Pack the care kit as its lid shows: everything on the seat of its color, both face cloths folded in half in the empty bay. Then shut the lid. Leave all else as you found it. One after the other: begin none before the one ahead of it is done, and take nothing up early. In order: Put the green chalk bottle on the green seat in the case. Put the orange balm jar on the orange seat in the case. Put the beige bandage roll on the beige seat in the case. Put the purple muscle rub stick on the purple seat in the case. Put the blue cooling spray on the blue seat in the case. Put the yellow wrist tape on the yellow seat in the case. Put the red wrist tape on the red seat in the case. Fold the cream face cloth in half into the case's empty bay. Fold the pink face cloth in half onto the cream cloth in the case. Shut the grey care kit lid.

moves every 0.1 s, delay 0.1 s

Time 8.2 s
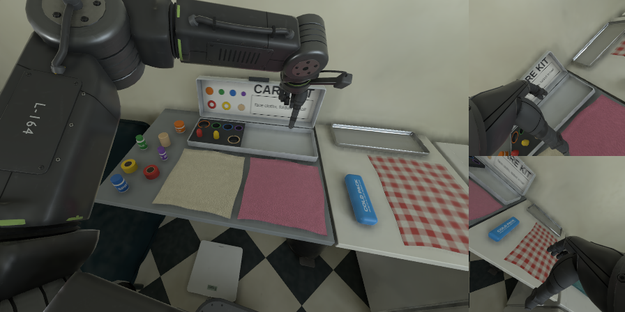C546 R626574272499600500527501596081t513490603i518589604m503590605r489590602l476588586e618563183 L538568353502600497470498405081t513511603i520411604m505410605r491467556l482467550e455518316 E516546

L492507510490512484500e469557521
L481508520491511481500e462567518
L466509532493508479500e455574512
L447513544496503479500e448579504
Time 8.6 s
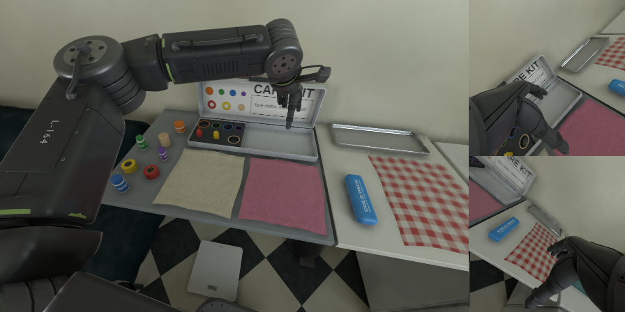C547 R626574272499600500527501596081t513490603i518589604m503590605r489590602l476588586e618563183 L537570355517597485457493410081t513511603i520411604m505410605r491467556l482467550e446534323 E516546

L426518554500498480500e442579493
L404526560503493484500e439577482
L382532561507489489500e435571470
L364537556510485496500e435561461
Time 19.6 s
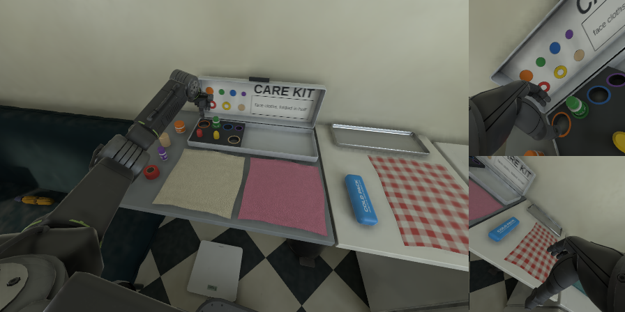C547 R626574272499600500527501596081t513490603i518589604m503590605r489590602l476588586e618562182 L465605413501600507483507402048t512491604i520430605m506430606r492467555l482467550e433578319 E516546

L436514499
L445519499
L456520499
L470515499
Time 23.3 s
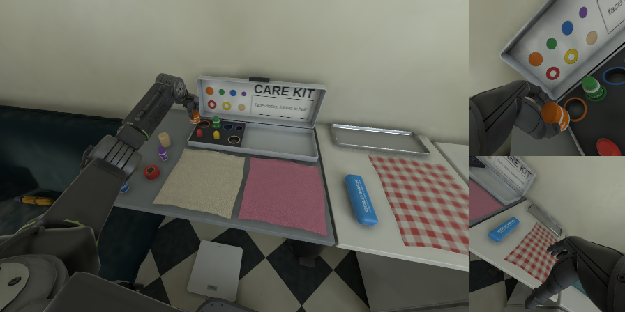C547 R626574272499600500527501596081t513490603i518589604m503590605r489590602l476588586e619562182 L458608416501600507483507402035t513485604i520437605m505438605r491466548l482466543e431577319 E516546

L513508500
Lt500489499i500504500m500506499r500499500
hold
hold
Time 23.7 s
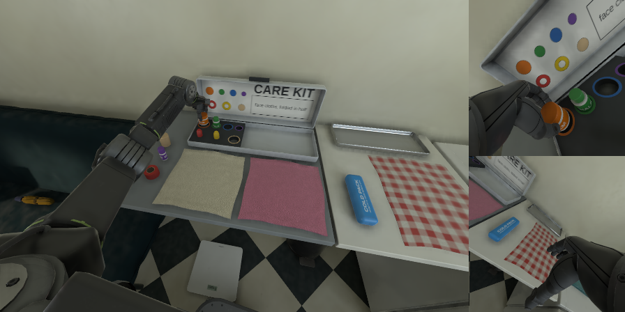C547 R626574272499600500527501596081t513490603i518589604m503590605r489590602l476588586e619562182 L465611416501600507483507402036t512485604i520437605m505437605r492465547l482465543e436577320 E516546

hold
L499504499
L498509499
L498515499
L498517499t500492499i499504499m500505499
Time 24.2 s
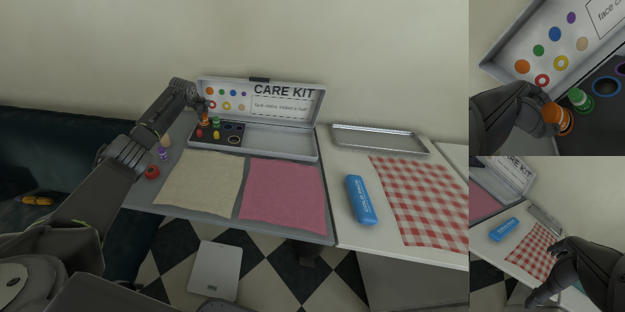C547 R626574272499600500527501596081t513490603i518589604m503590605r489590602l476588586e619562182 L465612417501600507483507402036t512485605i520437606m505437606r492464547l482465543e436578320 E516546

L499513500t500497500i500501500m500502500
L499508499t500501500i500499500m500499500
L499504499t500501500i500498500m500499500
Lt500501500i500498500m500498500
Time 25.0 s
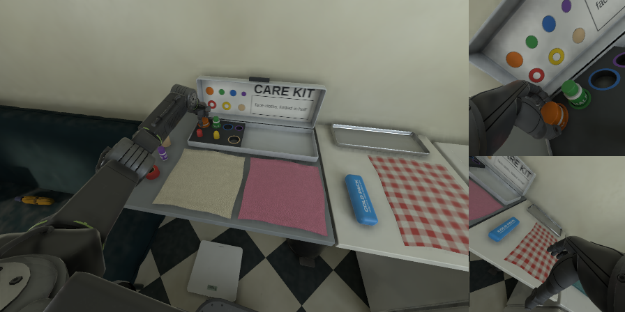C547 R626574272499600500527501596081t513490603i518589604m503590605r489590602l476588586e619562182 L464617417501600507483507402044t512489605i520433606m505433606r492464547l482465543e437580319 E516546

Lr500501505l500501503
L499493499r500501504l501501504
L499483499r500501504l501501503
L495471496r500500502
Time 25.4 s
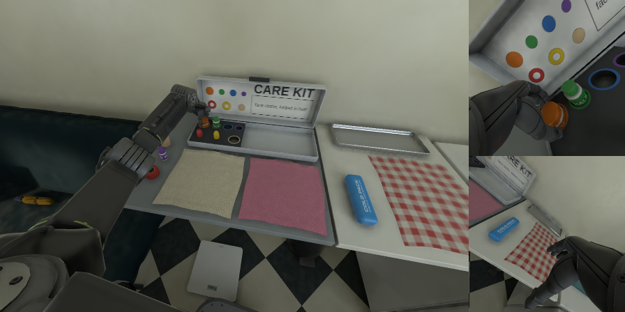C547 R626574272499600500527501596081t513490603i518589604m503590605r489590602l476588586e619562182 L464617417501600507483507402050t512492605i520429606m505430606r492466553l482467547e437580319 E516546

L488463491
L475465482t501499500m500501500l500500501e465496493
L460476471t501494500i500503500m500504499
L447489462t500499500i500501500m500501500
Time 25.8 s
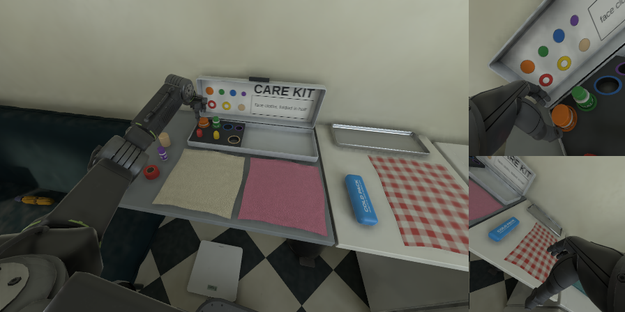C547 R626574272499600500527501596081t513490603i518589604m503590605r489590602l476588586e618562182 L461607415501600507483507402050t512492605i520429606m505430606r492466555l482467549e432578319 E516546

L441498456
L439503455
L440507456
L446510460
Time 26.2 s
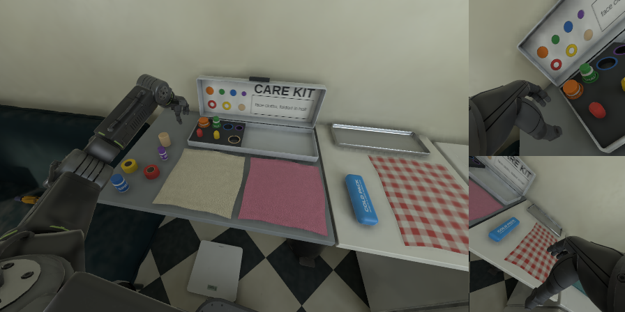C547 R626574272499600500527501596081t513490603i518589604m503590605r489590602l476588586e619562182 L445605402501600508483508402047t512491605i520431606m505431606r492466555l482467550e412581309 E516546

L456512467
L469510477
L483506487
hold
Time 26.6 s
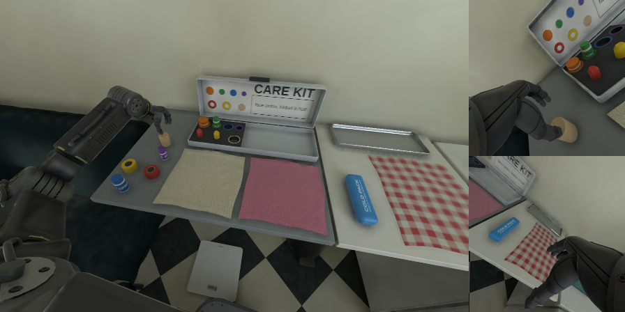C546 R626574272499600500527501596081t513490603i518589604m503590605r489590602l476588586e619562183 L430608391501600508483508402048t512491605i520431606m505431606r492466555l482467550e398581297 E516546

hold
hold
hold
L499509498
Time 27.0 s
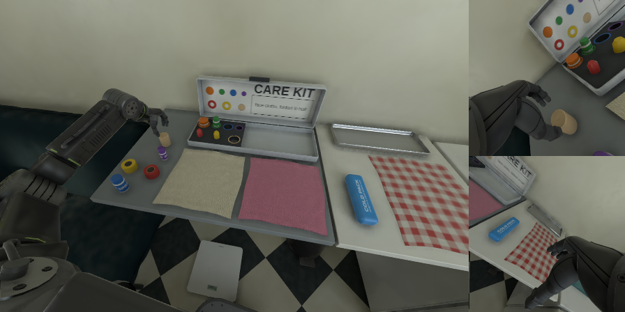C547 R626574272499600500527501596081t513490603i518589604m503590605r489590602l476588586e619562183 L428609390501600507483507402048t512491605i520431606m505431606r492466555l482467550e396580296 E516546

L498518498t500498500i500502500m500503500
L499525498t500493500i500508500m500506500
L499524498t500489500i500510500
L499517498t500494500i500505500m500506500
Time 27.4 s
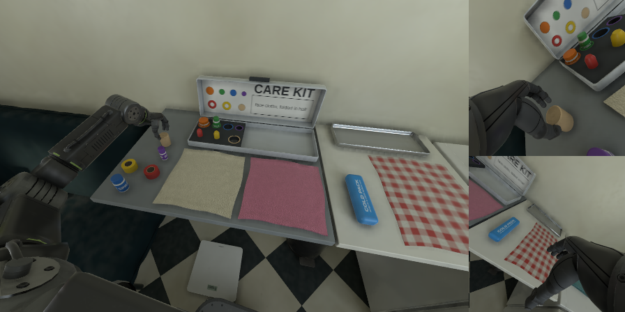C547 R626574272499600500527501596081t513490603i518589604m503590605r489590602l476588586e619562183 L428614390502600507483507402039t512487605i520436606m505435606r492466555l482467550e396582295 E516546

Lt500496500i500502500m500505500
Lt500497499i499504499m500502499
L500503499t501491498i499507498m500504498r500500498l500499499
Lt501485497i499510498m500507498l501500498
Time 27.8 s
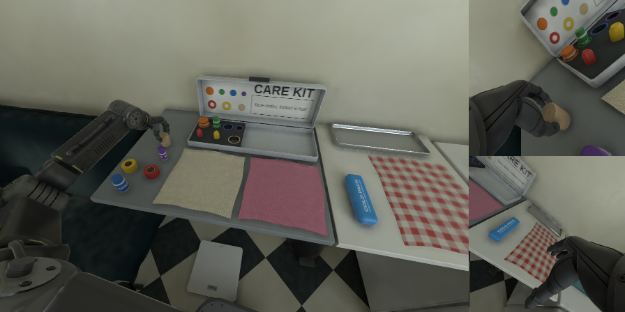C546 R626574272499600500527501596081t513490603i518589604m503590605r489590602l476588586e619562183 L428617390501600507483508402033t512483605i520438605m505437605r492466555l482467550e396583294 E516546

Lm500507498r500500498l501500498
L499496499r500500498l501500498
L499486499t502486497r500500498l500500498
L500470499r500500498l500500498
L501452499
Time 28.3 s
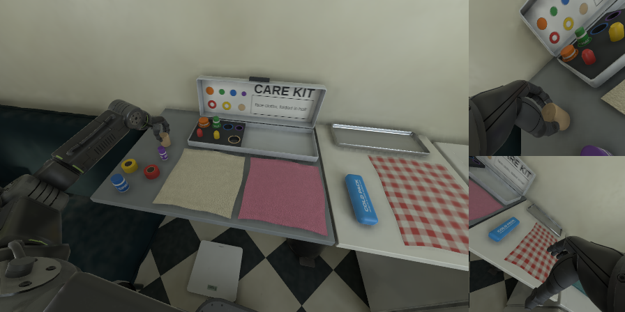C546 R626574272499600500527501596081t513490603i518589604m503590605r489590602l476588586e619562183 L428616390501600507483507402032t512483605i520439605m505438605r492466552l483467547e396583294 E516546

L513449499r500500498l500500498
L531459499
L550475499e521499522
L562488500r500499498l500499499e523497523
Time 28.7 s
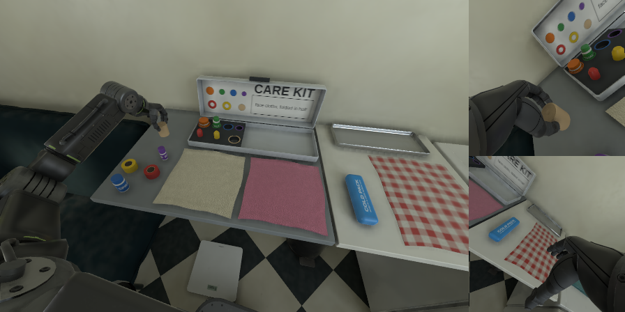C546 R626574272499600500527501596081t513490603i518589604m503590605r489590602l476588586e619562183 L431602390501600507483507402032t513483605i520439605m505438605r492466550l482467545e397579298 E516546

L568495499e524492525
L569498499e526489526
L570499498e528487526
L569499499e532487527
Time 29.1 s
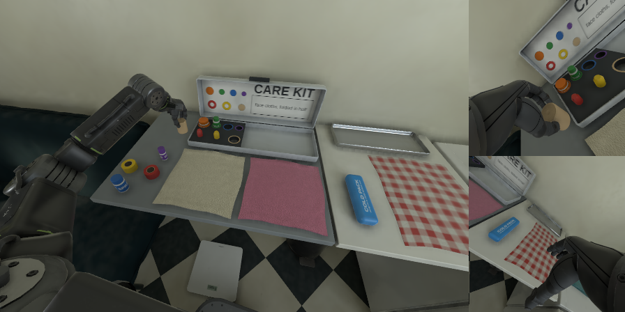C547 R626574272499600500527501596081t513490603i518589604m503590605r489590602l476588586e619562182 L452600390501600507483507402032t513483605i520439605m505438605r492465548l482466544e405578305 E516546

L569499499m500506499r499499499l500499499e535485527
L569499499e538482527
L569499499e540481525
L568499499e544483523
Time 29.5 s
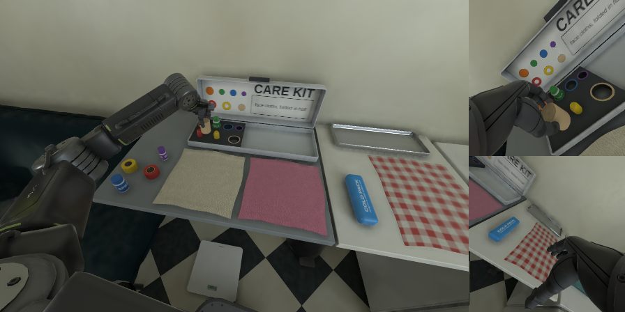C547 R626574272499600500527501596081t513490603i518589604m503590605r489590602l476588586e619562182 L474600390501600507483507402032t513483605i520439605m505438605r491465547l482465543e415573314 E516546

L560503499e544491519
L548511499
L532520499
L517526499
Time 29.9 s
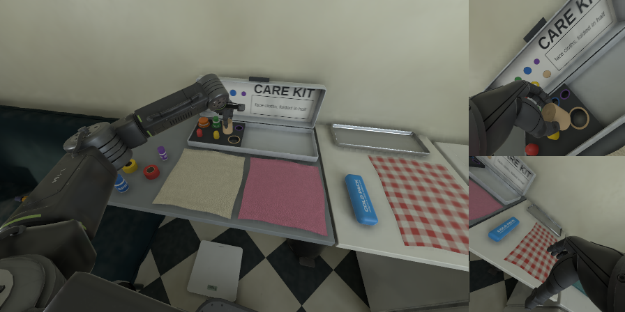C547 R626574272499600500527501596081t513490603i518589604m503590605r489590602l476588586e618562182 L494601391501600507483507402032t513483605i520439605m505438605r491464547l482465543e428569320 E516546

L506524499
hold
hold
hold
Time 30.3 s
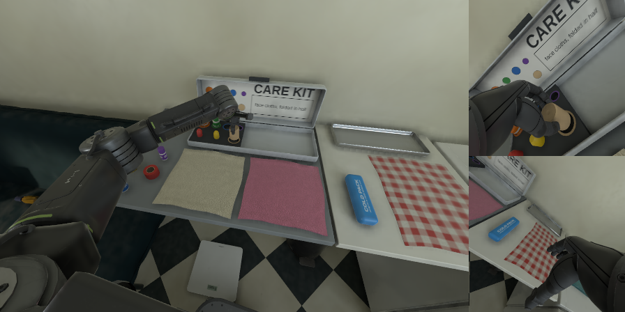C547 R626574272499600500527501596081t513490603i518589604m503590605r489590602l476588586e619562182 L499608390501600507483507402032t513483605i520439605m505438605r491464547l482465543e432573320 E516546

L499500499
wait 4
L498499500
hold
hold
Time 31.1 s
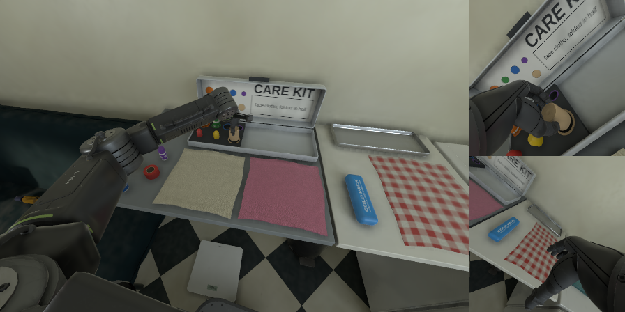C547 R626574272499600500527501596081t513490603i518589604m503590605r489590602l476588586e619562182 L499609391501600507483507402032t513483605i520439605m505438605r491464547l482465543e432573320 E516546

hold
L499504499
L498509499
L498514499
L498516499t500489498i499506499m500504499
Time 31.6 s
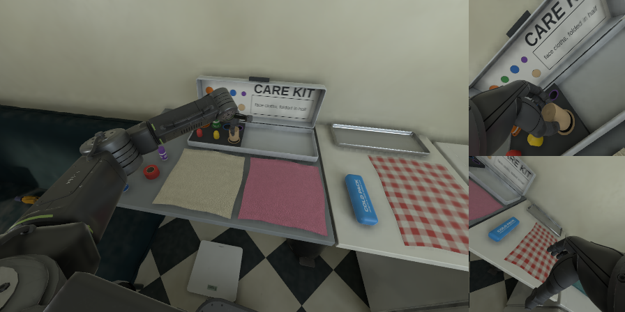C547 R626574272499600500527501596081t513490603i518589604m503590605r489590602l476588586e619562182 L498610391501600507483507402032t513483605i520439605m505438605r491464547l482465543e432573320 E516546

L499514499t500496500i500502500m500501500
L499509499t500501500i500499500m500499500
Lt500501500i500499500m500499500
Lt500502500i500498500m500498500
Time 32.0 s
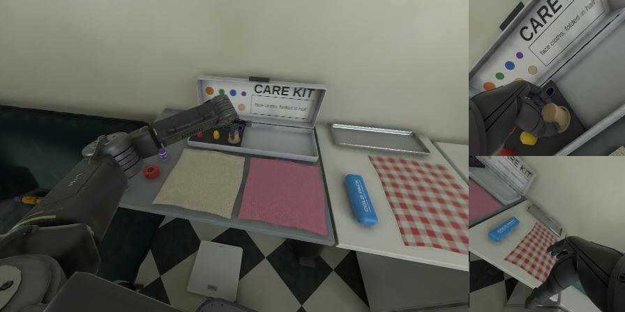C547 R626574272499600500527501596081t513490603i518589604m503590605r489590602l476588586e619562182 L498614391501600507483507402034t512484605i521438606m505438606r491464547l482465543e432575320 E516546

Lt500502500i500498500m500498500
Lt500505500i500495500m500495500r500500501l500500501
Li500495500r500502503
Lr500501505l500502504
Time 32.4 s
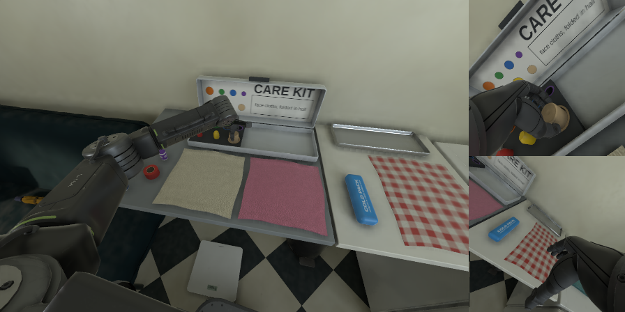C547 R626574272499600500527501596081t513490603i518589604m503590605r489590602l476588586e619562182 L498615391501600507483507402040t512487605i521435606m505434606r491465547l482465543e432576320 E516546

Lr500501503l500501503
L499494499i499499500r500500502l501501504
L499484499r500500502l501501503
L492477497
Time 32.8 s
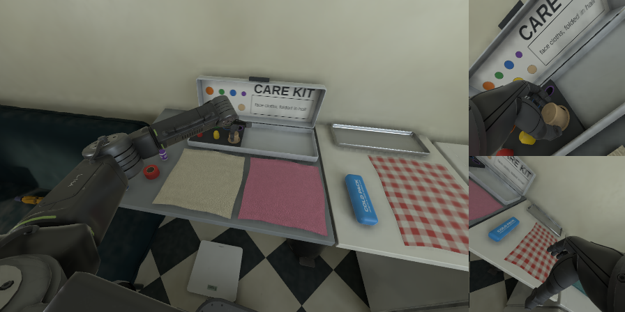C547 R626574272499600500527501596081t513490603i518589604m503590605r489590602l476588586e619562182 L498615391501600507483507402046t512490605i520432606m505432606r491466551l481466546e432576320 E516546

L479476493r500500502
L461482488t500495500i500505500m500505500r500500502l500500501e464490491
L445489484r500500502l500500501e450492483
L436495481i500505500m500505500e442491476
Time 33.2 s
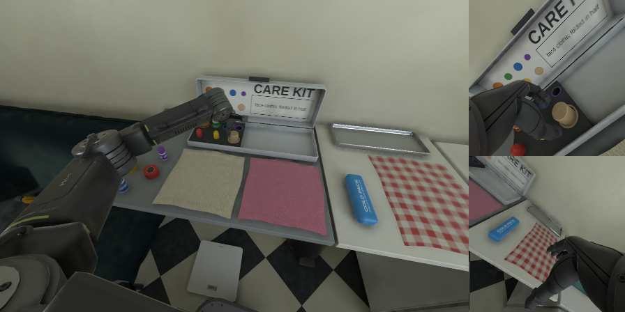C547 R626574272499600500527501596081t513490603i518589604m503590605r489590602l476588586e618562182 L493608389501600507483507402044t512489605i520432606m505433606r491466554l482467549e426573319 E516546

L431499479t500497499i500501499m500502499
L430500478t501492499i500504500m500504499r500500499l501500499
L430500477t500499500i500501500m501500500r501500500l501500500
L430499478r500500501
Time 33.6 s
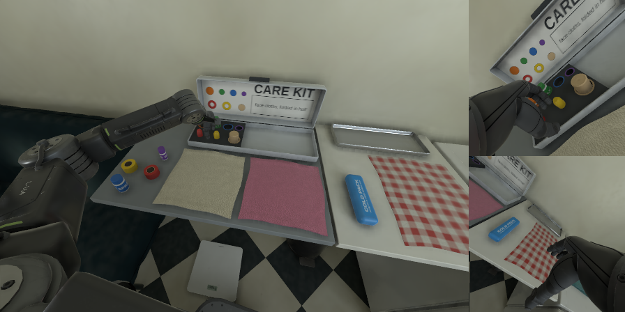C547 R626574272499600500527501596081t513490603i518589604m503590605r489590602l476588586e619562182 L473607383502600507483508402033t513483604i520437605m505438605r491466555l482467550e408571310 E516546

L430500478r500500501l500500501
L430501478
L432503479
L439505481
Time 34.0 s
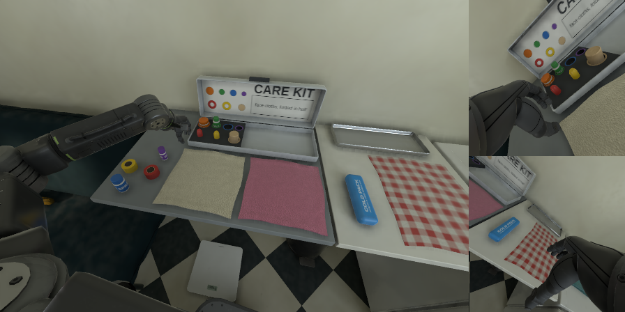C547 R626574272499600500527501596081t513490603i518589604m503590605r489590602l476588586e619562182 L454607377502600507483508402033t513484605i520438605m506438605r492466556l482468550e392566296 E516546

L450505484
L464504489
L480502493
hold
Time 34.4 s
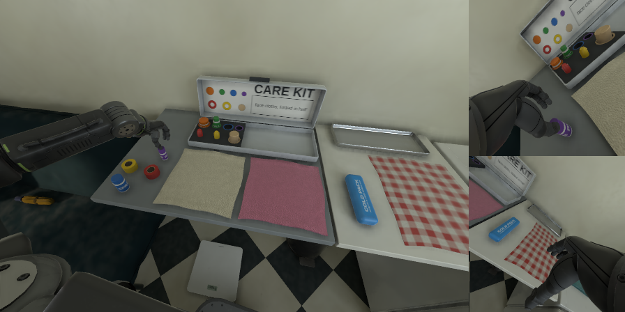C546 R626574272499600500527501596081t513490603i518589604m503590605r489590602l476588586e619562183 L434609371502600507483507402034t512484605i520438605m506437605r492466556l482468550e383561285 E516546

hold
hold
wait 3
L501500499
hold
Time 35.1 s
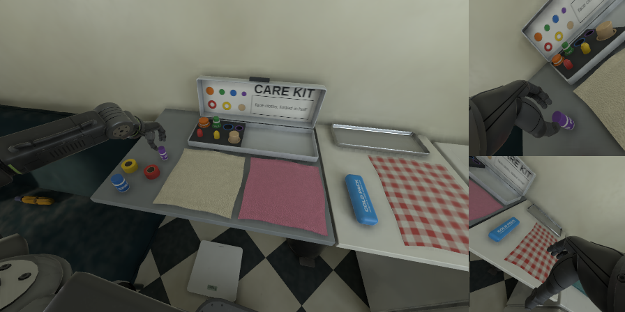C546 R626574272499600500527501596081t513490603i518589604m503590605r489590602l476588586e619562183 L432609370501600507483507402034t512484605i520438605m506437605r492466556l482468550e383560283 E516546

hold
L500499499
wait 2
L499507499
L499515498t500496500i500503500m500503500
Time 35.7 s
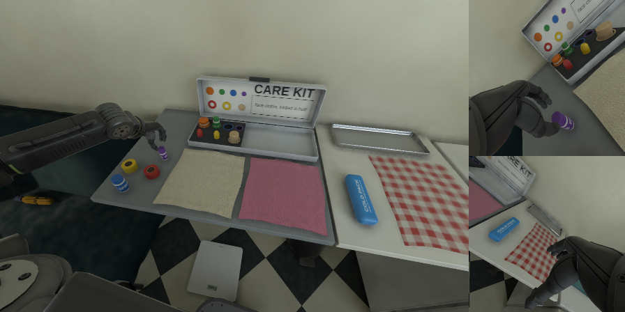C546 R626574272499600500527501596081t513490603i518589604m503590605r489590602l476588586e619562183 L432609370501600507483507402034t512484605i520438605m506437605r492466556l482468550e383560283 E516546

L499521498t500494500i500508500m500509500
L500520498i500510500m500510500
L499514499t500495500i500505500m500505500
Lt500495500i500504500m499503500
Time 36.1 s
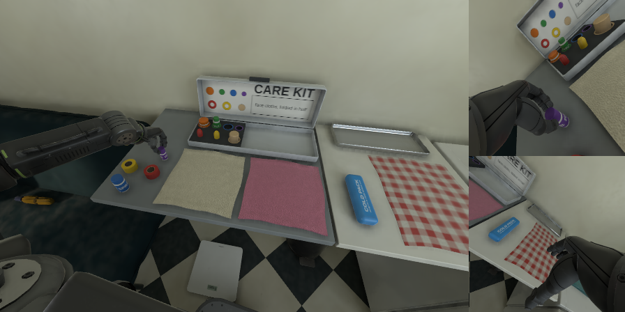C546 R626574272499600500527501596081t513490603i518589604m503590605r489590602l476588586e619562183 L432615370501600507483507402020t513479605i520446606m506446606r492466556l482468550e383561283 E516546

Lt500496499i500502499m499502499r500500499
Lt501491497i499505498m500506497r500500498l500500498
Lt501486495i499507497m500508496r500500497l501500498
Lm500507497l501500498
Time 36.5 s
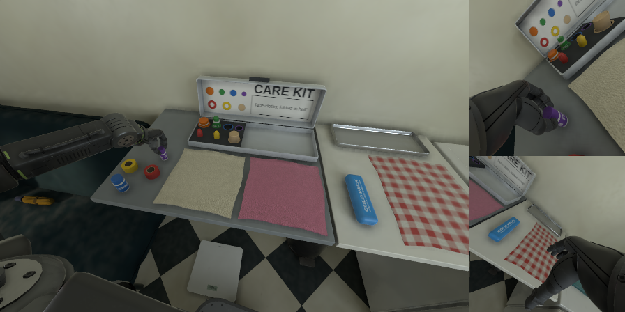C546 R626574272499600500527501596081t513490603i518589604m503590605r489590602l476588586e619562183 L432616370501600507483507402018t513477604i520447605m505447605r492466554l482467549e383561284 E516546

L500500499t501486496r500500498l501500498
L500498499m499507498r500500498
L500489499r500500498l500500498
L500476499
L501459500r500500498l500500498
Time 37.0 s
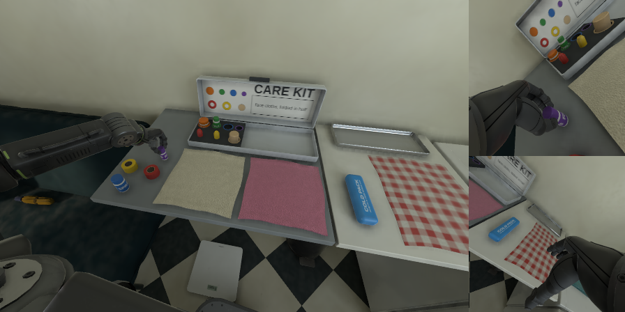C546 R626574272499600500527501596081t513490603i518589604m503590605r489590602l476588586e619562183 L432615369501600507483507402017t513477604i520448605m505447605r492466551l483467546e383561284 E516546

L505449502
L520454510r500500498l500499498
L537468519e520508532
L551483527
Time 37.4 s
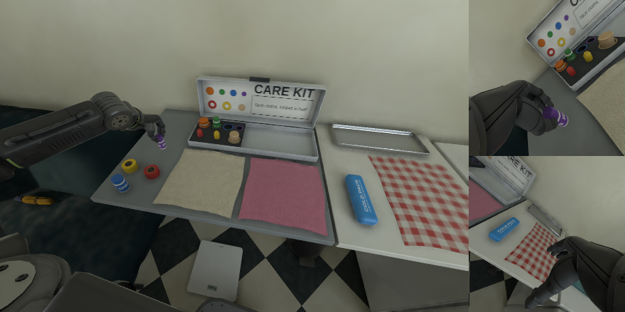C546 R626574272499600500527500596081t513490603i518589604m503590605r489590602l476588586e619562183 L435601372501600507483507402017t513477604i520448605m505447605r492466549l482467544e383559285 E516546

L558492531r500499499l500499499
L561497532
L561498532
L561499532
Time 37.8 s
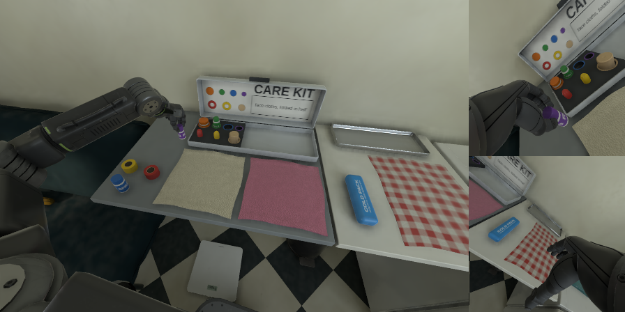C547 R626574272499600500527501596081t513490603i518589604m503590605r489590602l476588586e619562182 L453598381502600506483506402017t513477604i520448605m505447605r492466548l482466543e394565299 E516546

L561499532t500486496r499499499l500499500
L562500532e559502538
L562500532e562500534
L561499532
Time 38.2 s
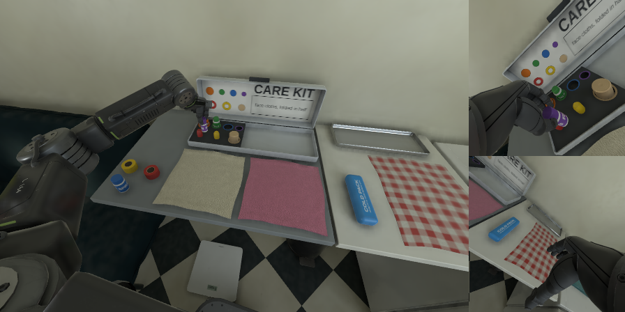C547 R626574272499600500527501596081t513490603i518589604m503590605r489590602l476588586e619562182 L472598392501600506483506402017t512477604i520448605m505447605r491465547l482465543e411568313 E516546

L561499532
L561499532
L558501531
L549509526
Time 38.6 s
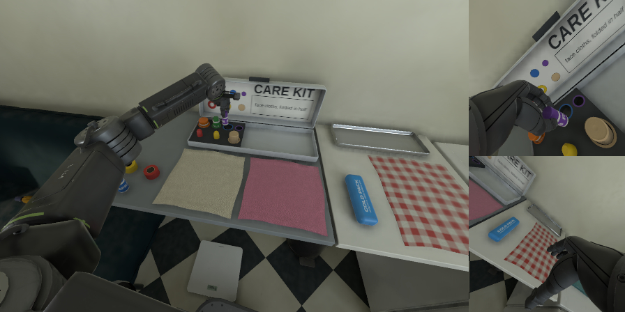C547 R626574272499600500527501596081t513490603i518589604m503590605r489590602l476588586e619562182 L492598403501600506483506402017t512477604i520448605m505447605r491465547l482465543e432567322 E516546

L536517519
L521524511
L508526505501500500500
L501521502
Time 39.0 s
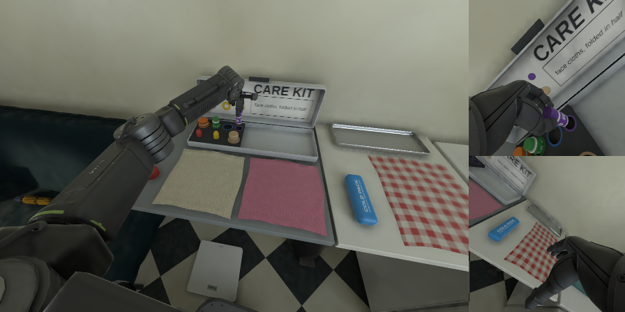C547 R626574272499600500527501596081t513490603i518589604m503590605r489590602l476588586e618562182 L503603409501600506483506402017t512477604i520448605m505447605r491465547l482465543e451566324 E516546

Li499506499m501508497r500499500
hold
hold
hold
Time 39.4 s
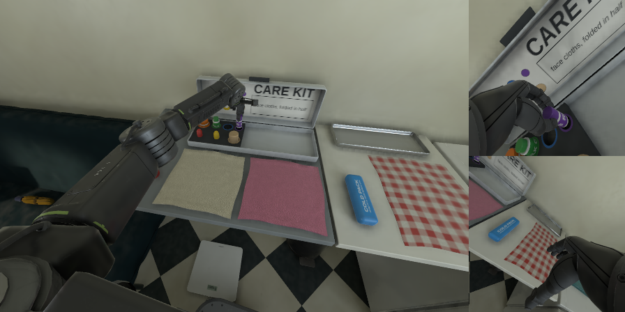C547 R626574272499600500527501596081t513490603i518589604m503590605r489590602l476588586e618562182 L504607410501600507483507402017t512477604i520448605m506447605r491464547l482465543e453568324 E516546

hold
hold
hold
L497499499
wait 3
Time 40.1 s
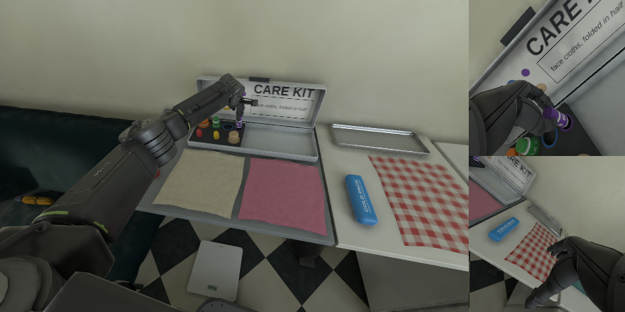C547 R626574272499600500527501596081t513490603i518589604m503590605r489590602l476588586e618562182 L503607410501600507483507402017t512477604i520448605m506447605r491464547l482465543e452568324 E516546

hold
L499505500
L499510500
L500516500
L500519500t501489497i499505498m499506497
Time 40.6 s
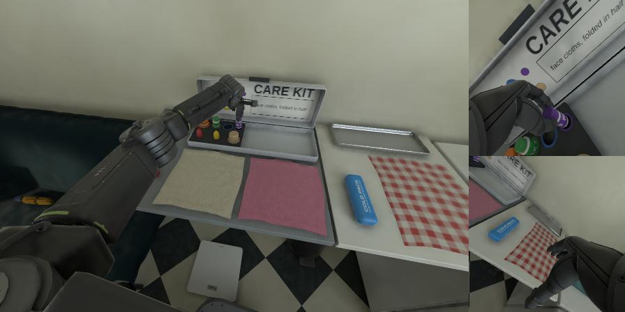C547 R626574272499600500527501596081t513490603i518589604m503590605r489590602l476588586e618562182 L503609410501600507483507402017t512477604i520448605m506447605r491464547l482465543e453569324 E516546

L499516499t500496499i500502499m500502499
L499510499t500501500i500499500m500499500
Lt500501500i500499500m500499500
Lt500501500i500498500m500498500
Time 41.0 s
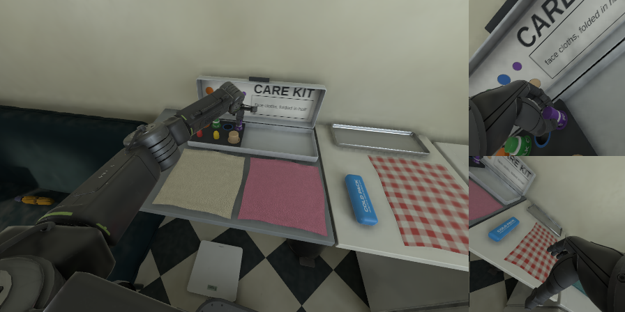C547 R626574272499600500527501596081t513490603i518589604m503590605r489590602l476588586e618562182 L504614410501600507483507402019t512478604i520447605m506446605r491464547l482465543e454571323 E516546

Lt500502500i500497500m500498500
L498500499t500506500i500493500m500493500r500501501l500501501
Lt500505500r500501504l500500502
Lt501502500r500501503l500501503
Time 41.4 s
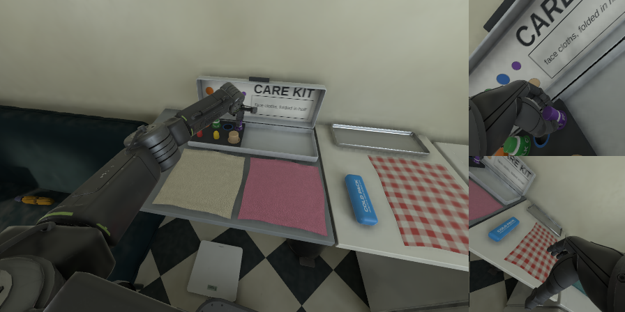C547 R626574272499600500527501596081t513490603i518589604m503590605r489590602l476588586e618562182 L504614410501600507483507402026t512481604i520443605m506442605r491464548l482465543e454571323 E516546

Li500498500r500502503
L499494499r500501504l501502504
L499484499
L494475495r500499503
